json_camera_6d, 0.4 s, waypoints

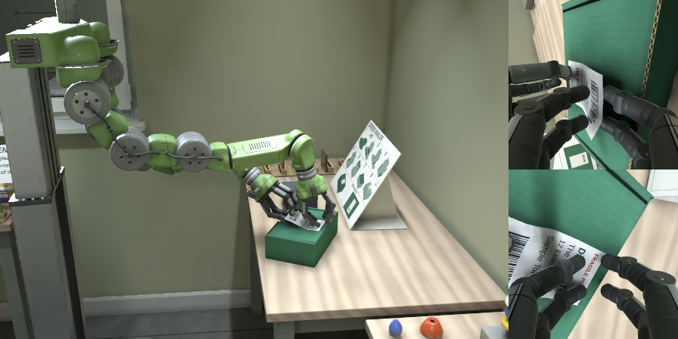R 204 152 1687, 31 88 36, 94 -34 3, 15, tips 18 -15 147, 18 16 147, -18 16 147, -18 -16 147. L 113 135 1711, 72 68 -9, -56 66 51, 11, tips 19 15 146, 18 -12 145, -18 -12 145, -18 13 146. Base. Camera 1599, -2 -94 -34
{"right": {"position": [0.204, 0.152, 1.687], "rotation": [-0.149, -0.333, 0.931, 0.940, -0.341, 0.028], "gripper": 0.015, "thumb": [0.018, -0.015, 0.147], "index": [0.018, 0.016, 0.147], "middle": [-0.018, 0.016, 0.147], "ring": [-0.018, -0.016, 0.147]}, "left": {"position": [0.113, 0.135, 1.711], "rotation": [-0.403, 0.320, -0.858, -0.559, 0.656, 0.507], "gripper": 0.011, "thumb": [0.019, 0.015, 0.146], "index": [0.018, -0.012, 0.145], "middle": [-0.018, -0.012, 0.145], "ring": [-0.018, 0.013, 0.146]}, "base": [0.000, 0.000, 0.000]}

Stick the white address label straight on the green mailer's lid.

{"right": {"position": [0.204, 0.161, 1.690], "rotation": [-0.147, -0.329, 0.933, 0.941, -0.337, 0.029], "gripper": 0.021, "thumb": [0.019, -0.022, 0.149], "index": [0.018, 0.016, 0.147], "middle": [-0.018, 0.016, 0.147], "ring": [-0.018, -0.020, 0.148]}, "left": {"position": [0.083, 0.112, 1.745], "rotation": [-0.402, 0.318, -0.858, -0.562, 0.654, 0.506], "gripper": 0.006, "thumb": [0.019, 0.013, 0.146], "index": [0.018, -0.010, 0.144], "middle": [-0.018, -0.012, 0.145], "ring": [-0.018, 0.011, 0.145]}, "base": [0.000, 0.000, 0.000]}
